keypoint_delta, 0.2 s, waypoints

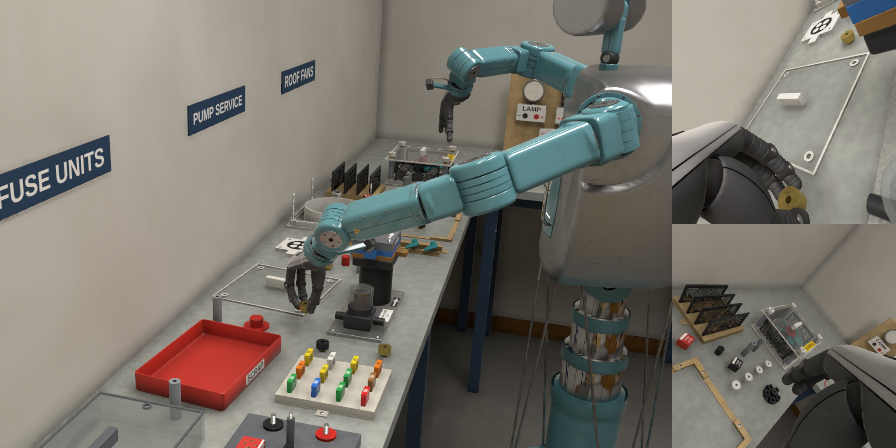R 316 429 2086, 0 100 0, 1 0 100, 96, tips 15 -12 123, 24 105 124, 6 106 125. L -36 651 1434, 1 100 1, 64 0 -77, 16, tips 15 -31 124, 25 -61 125, 7 -63 125. Base. Camera 699, 1 32 95, 100 -4 0

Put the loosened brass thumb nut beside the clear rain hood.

R500500500i500500500m500500500 L500522500489500511508500488t501489497i498507498m500505498 B500500500
